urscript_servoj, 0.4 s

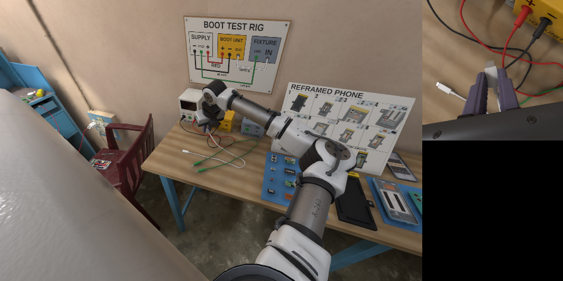R joints 8 92 -82 96 83 -80 27, 681 410 89, 16 30 -94, 88 -47 0, 16. Torso joints 611. Base. Camera 236 50 548, 59 44 -68, 60 -80 0
servoj([0.1319, 1.6019, -1.4282, 1.6751, 1.4571, -1.3986, 0.4726])
rq_move(219)
set_torso([0.611])
set_base([0.000, 0.000, 0.0000])

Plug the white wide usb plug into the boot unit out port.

servoj([0.1558, 1.6179, -1.4987, 1.6990, 1.2413, -1.4414, 1.0552])
rq_move(255)
